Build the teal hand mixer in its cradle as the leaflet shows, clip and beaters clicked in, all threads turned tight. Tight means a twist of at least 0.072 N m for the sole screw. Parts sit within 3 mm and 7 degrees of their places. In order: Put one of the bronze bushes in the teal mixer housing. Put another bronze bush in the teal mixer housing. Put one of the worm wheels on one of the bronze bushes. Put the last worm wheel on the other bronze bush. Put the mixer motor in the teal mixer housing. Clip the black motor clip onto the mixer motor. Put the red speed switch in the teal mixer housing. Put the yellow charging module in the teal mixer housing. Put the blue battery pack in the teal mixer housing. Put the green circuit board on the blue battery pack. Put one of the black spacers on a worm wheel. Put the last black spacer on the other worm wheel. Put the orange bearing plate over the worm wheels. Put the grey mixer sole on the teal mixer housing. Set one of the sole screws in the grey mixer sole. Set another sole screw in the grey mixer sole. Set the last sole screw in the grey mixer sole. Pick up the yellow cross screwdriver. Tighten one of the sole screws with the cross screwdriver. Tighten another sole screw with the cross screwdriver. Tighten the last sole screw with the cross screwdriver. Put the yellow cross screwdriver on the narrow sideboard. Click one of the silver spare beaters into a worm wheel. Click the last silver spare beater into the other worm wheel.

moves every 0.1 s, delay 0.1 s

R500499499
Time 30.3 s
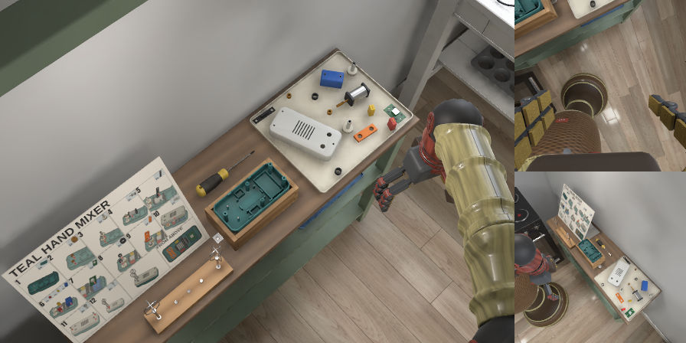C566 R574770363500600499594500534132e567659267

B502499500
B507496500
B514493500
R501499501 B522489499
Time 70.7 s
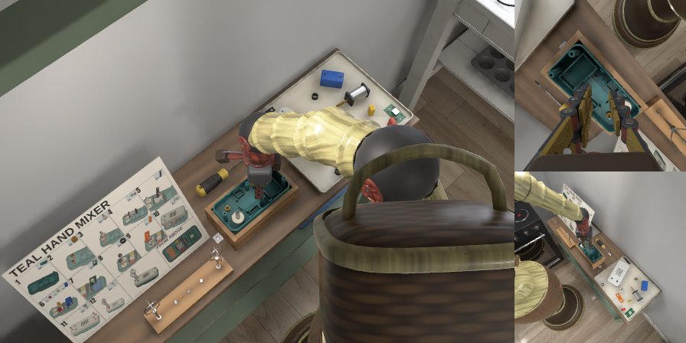C566 R498818387499600499502499400024e545671332

R541499537501501499500
R541500537
R541501538
R541502537
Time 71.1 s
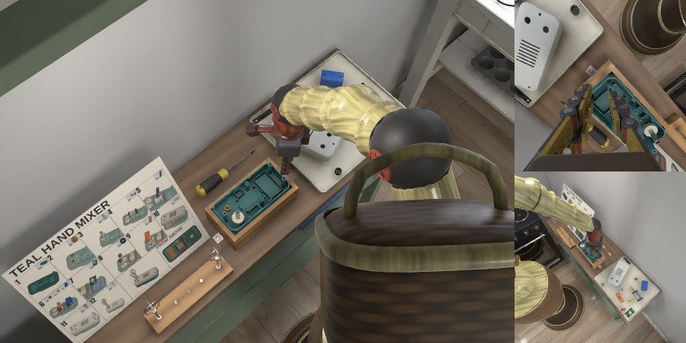C566 R514818402499600499501499400024e550672339

R541503537
R540505537
R540506537501501499500
R540507537
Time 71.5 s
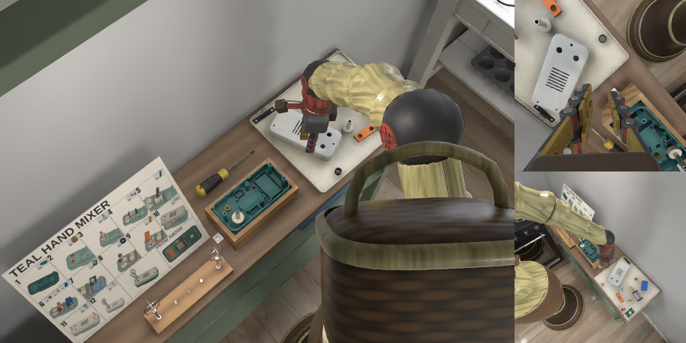C566 R530819418499600499501499400024e555675348

R540509537
R540511537
R539515536
R536519533
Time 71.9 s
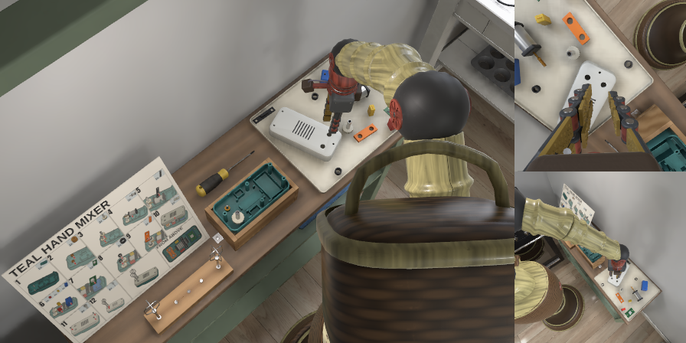C566 R544823432499600499500499400024e561681360

R530526528501501499500
R522527520
R512524510
R503516503
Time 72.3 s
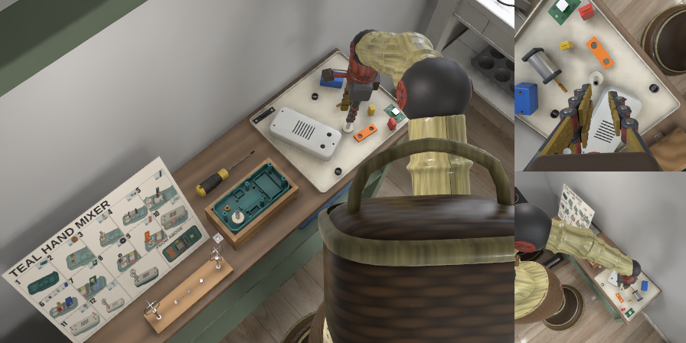C566 R558834446499600498499498400024e566690371

R500508499
R499501498
hold
hold
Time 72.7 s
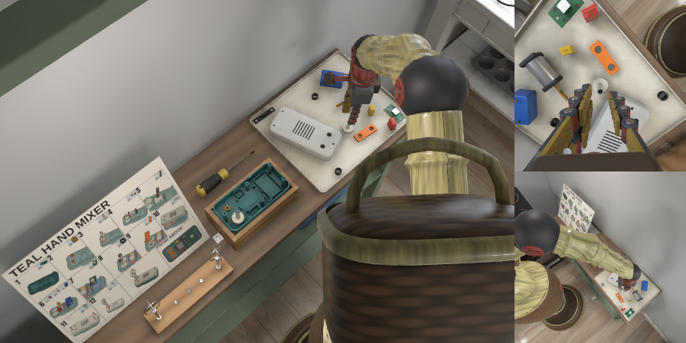C566 R559838447500600499499499400024e566693374

hold
hold
R499499499
hold
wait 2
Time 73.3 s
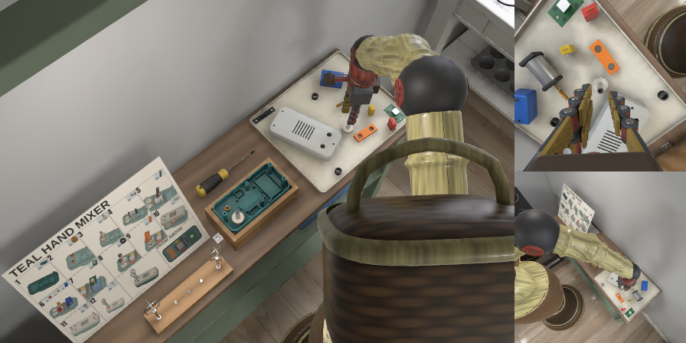C566 R559838447500600500499500400024e566693374

R501505499
R501513499
R501520498
R501520500501500500500
R501517500
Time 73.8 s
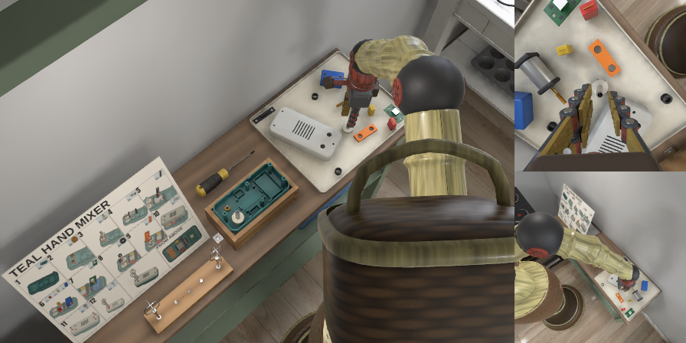C566 R559843447500600499499499400024e566696376

R500511499
R500505498
R500501499
hold
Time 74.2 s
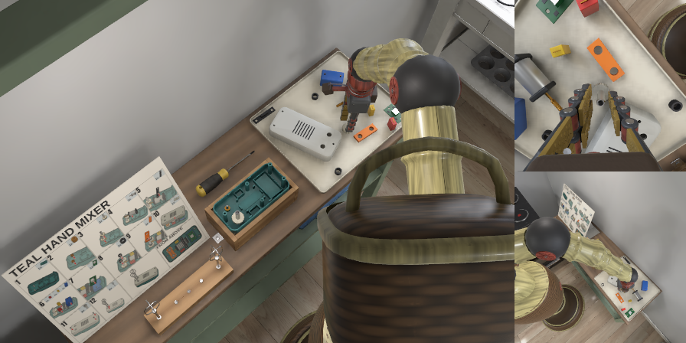C566 R559849447500600500499500400024e565699379

hold
R500498498500500500483
hold
hold
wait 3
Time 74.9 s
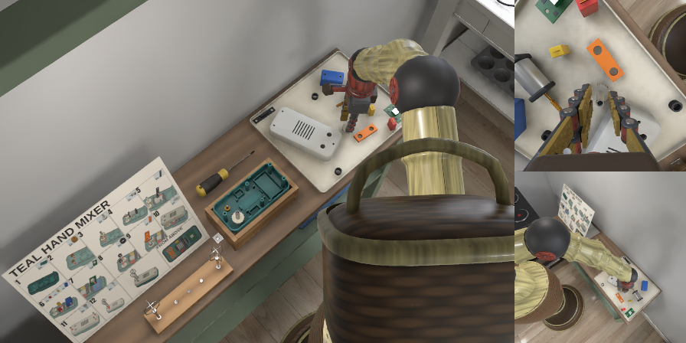C566 R559849447500600500499500400023e565699379

hold
R500497498
R500489498500500500496
R499479498
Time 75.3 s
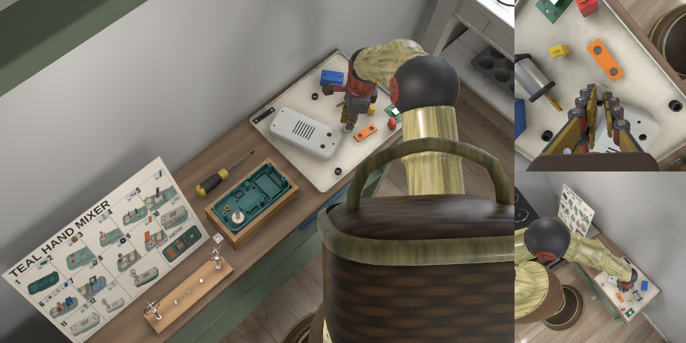C566 R559849447500600500499500400010e565699378

R495465496
R489456490
R481452484
R474455478500499500500
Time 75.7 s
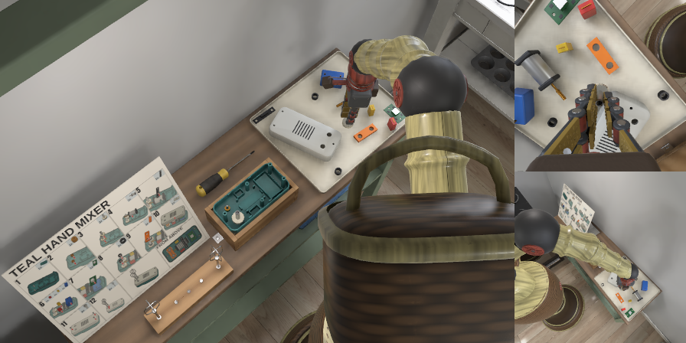C566 R558840446500600501499501400009e565691372

R467462474
R463468471
R461473468
R460477467
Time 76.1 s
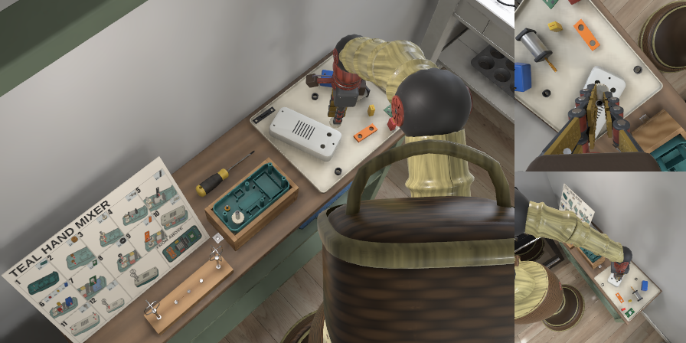C566 R545822435500600502500502400009e560680358

R459480466499499501500
R458483466
R457486465
R457489464
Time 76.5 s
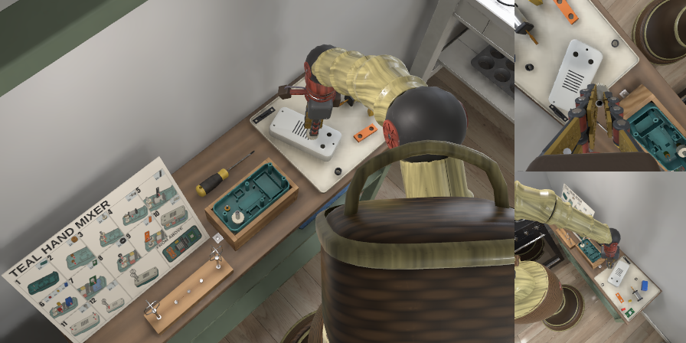C566 R530814423500600501501501400009e555674346

R457491465499499501500
R457493465
R456495465
R456498464
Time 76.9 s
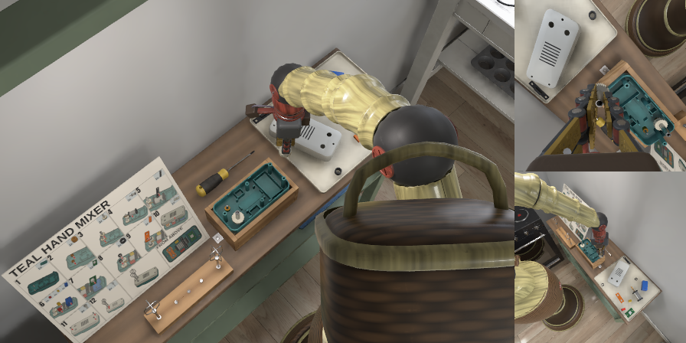C566 R510810407501600501501501400009e550671337

R457501464
R457503465499499501500
R457506465
R458510466
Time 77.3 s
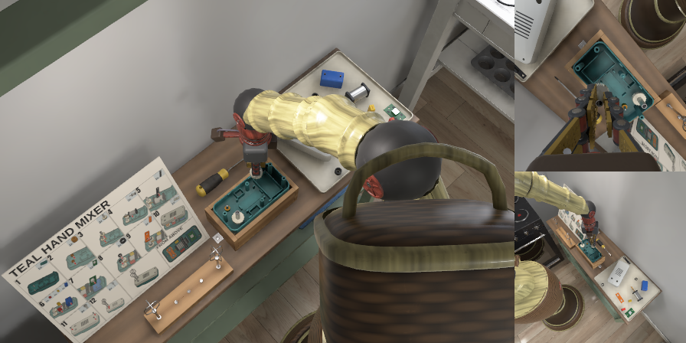C566 R493810393501600501502501400009e543671332

R465517471
R473522477
R485522487
R495519495
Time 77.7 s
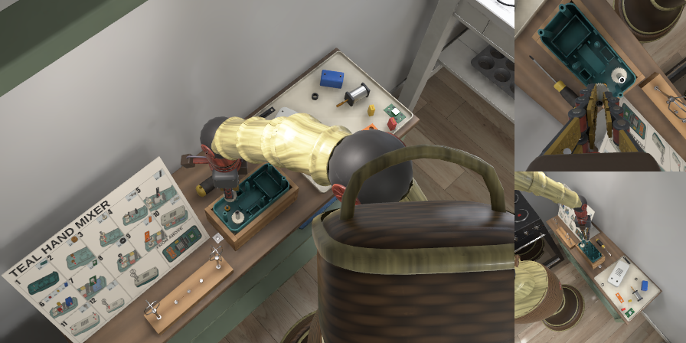C566 R478817381501600501502501400009e535674331

R501511499499500501504
R502503500500500501500
hold
hold
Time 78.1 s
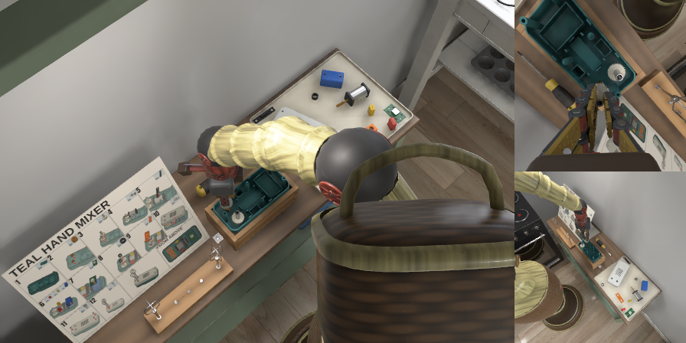C566 R476822380500600500502500400009e532676333

hold
hold
hold
hold
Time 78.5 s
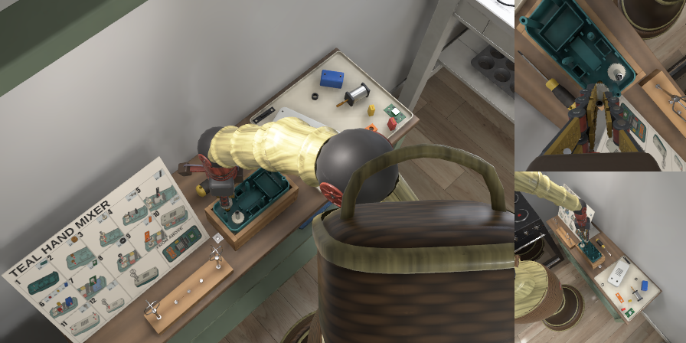C566 R476822379500600500502500400009e532676332

R502498499
R503498499
hold
hold
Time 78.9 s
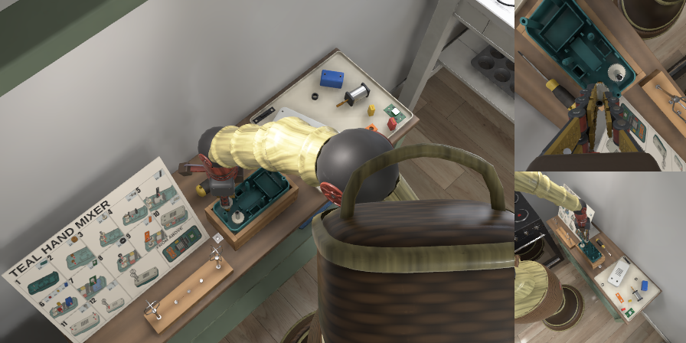C566 R477822379500600500502500400009e532676332

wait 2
R501501500
R501503500
R501505499
R501504499
